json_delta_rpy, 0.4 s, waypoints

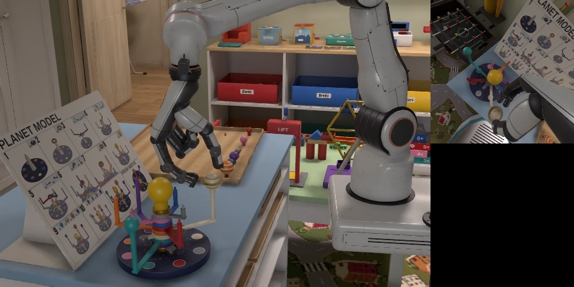R 467 289 168, -55 0 -84, 84 0 -55, 45, tips 21 33 176, 33 100 178, 8 100 178, -14 57 94, -31 56 84. Base. Camera 268 1311 590, 16 -93 -33, -99 -16 -2

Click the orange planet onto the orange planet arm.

{"arm": {"position": {"x": 3.6, "y": -0.4, "z": 5.0}, "grip": 0.34, "thumb": {"thumb_x": 0.2, "thumb_y": -0.3, "thumb_z": 0.0}, "index": {"index_x": 0.0, "index_y": -0.2, "index_z": -0.3}, "middle": {"middle_x": 0.0, "middle_y": -0.1, "middle_z": 0.0}, "ring": {"ring_x": -0.1, "ring_y": -0.3, "ring_z": 0.4}, "little": {"little_x": 0.2, "little_y": -0.9, "little_z": 1.4}}}
